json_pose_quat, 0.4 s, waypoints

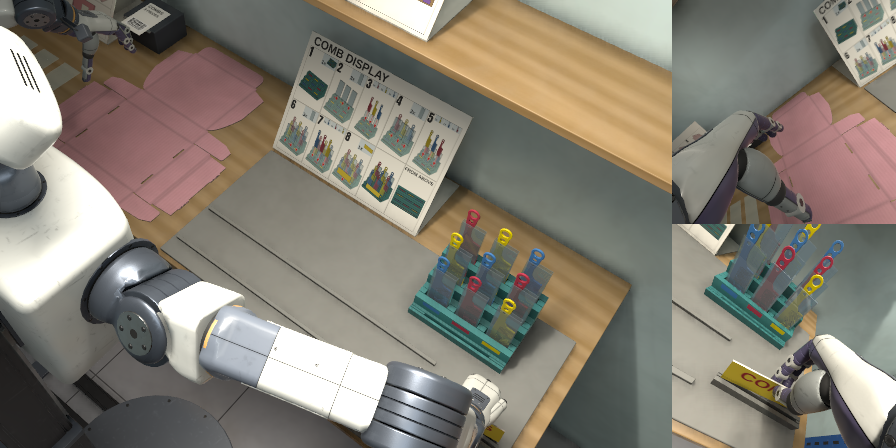R 382 -566 98, 12 0 -99, 99 2 12, 0, tips 14 39 124, 24 51 126, 6 53 124, -10 40 60, -21 40 55. L 468 391 294, 0 0 -100, -100 0 0, 96, tips 15 12 123, 21 -106 124, 4 -106 125, -13 -107 122, -28 -104 102. Camera -146 -618 1272, 48 33 -81, 61 -79 4
{"right": {"position": [0.382, -0.566, 0.098], "rotation": [0.045, 0.700, 0.712, 0.041], "gripper": 0.000, "thumb": [0.014, 0.039, 0.124], "index": [0.024, 0.051, 0.126], "middle": [0.006, 0.053, 0.124], "ring": [-0.010, 0.040, 0.060], "little": [-0.021, 0.040, 0.055]}, "left": {"position": [0.468, 0.391, 0.294], "rotation": [0.000, -0.707, 0.707, 0.000], "gripper": 0.096, "thumb": [0.015, 0.012, 0.123], "index": [0.021, -0.106, 0.124], "middle": [0.004, -0.106, 0.125], "ring": [-0.013, -0.107, 0.122], "little": [-0.028, -0.104, 0.102]}}

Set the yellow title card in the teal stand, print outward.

{"right": {"position": [0.427, -0.512, 0.135], "rotation": [-0.018, 0.651, 0.758, -0.030], "thumb": [0.016, 0.049, 0.121], "index": [0.022, 0.045, 0.123], "middle": [0.005, 0.049, 0.123], "ring": [-0.009, 0.041, 0.057], "little": [-0.021, 0.040, 0.053]}}
